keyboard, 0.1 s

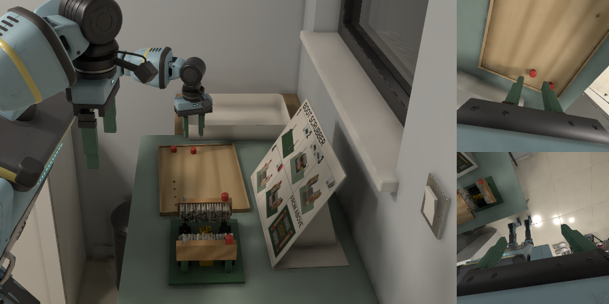R -193 464 844, 0 100 0, -4 0 -100, 110. L -88 876 1671, 0 100 0, -95 0 -32, 37. Base. Camera 960, 1 49 87, 100 -3 0

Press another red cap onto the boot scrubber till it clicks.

L> f10
